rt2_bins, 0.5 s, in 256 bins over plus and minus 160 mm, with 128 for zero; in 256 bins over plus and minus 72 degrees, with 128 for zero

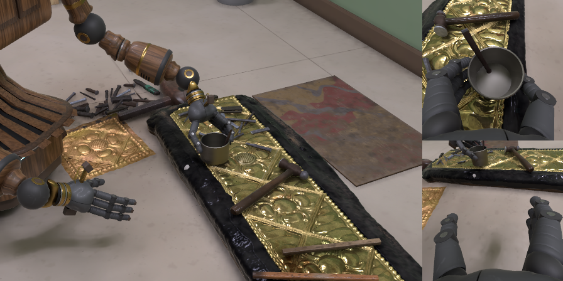R 427 -88 149, 47 76 -45, 85 -53 -1, 126, tips 0 -76 144, 23 74 146, 0 74 146, -23 74 146. L 579 282 124, 59 -51 -62, -66 -76 0, 83, tips 0 55 145, 23 -45 147, 0 -45 147, -23 -43 147. Camera 1115 -1171 1136, -30 79 -54, 94 35 0

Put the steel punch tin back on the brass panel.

0 128 128 128 128 128 128 0 128 128 128 128 128 128 128 128 128 128 128 128 130 133 118 128 128 129 118 128 128 128 128 128 128 128 128 128 128 128 128
